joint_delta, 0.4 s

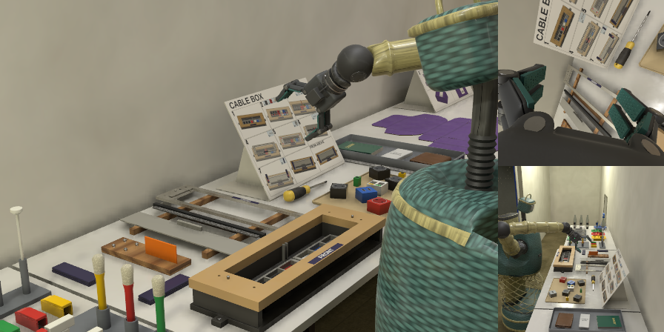R joints 152 49 48 120 86 50 -37, 735 -194 261, 73 15 -67, -62 -25 -74, 112. Torso joints 366. Base. Camera -620 964 698, 77 -57 -30, -60 -80 -2

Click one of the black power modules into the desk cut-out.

R478544528450615684394500 B500500500
